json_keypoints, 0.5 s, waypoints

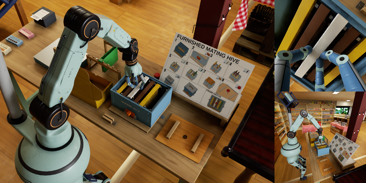R 438 -71 149, -3 -23 -97, -18 96 -22, 14, tips 0 -28 147, 4 5 146, -10 4 144. Base. Camera -295 -681 1284, 48 40 -78, 64 -77 0
{"arm": {"points": [441.4, -43.3, 265.9, 441.3, -87.0, 152.9, 435.1, -54.8, 145.5], "thumb": [0.0, -27.6, 147.2], "index": [3.9, 5.1, 145.9], "middle": [-9.7, 4.1, 144.4]}, "base": [0.0, 0.0, 0.000]}

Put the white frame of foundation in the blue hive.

{"arm": {"points": [438.4, -43.6, 262.0, 439.8, -80.9, 147.5, 436.3, -61.2, 142.8], "thumb": [0.0, -8.7, 139.3], "index": [-0.1, -7.6, 140.8], "middle": [-6.5, -3.5, 141.3]}}
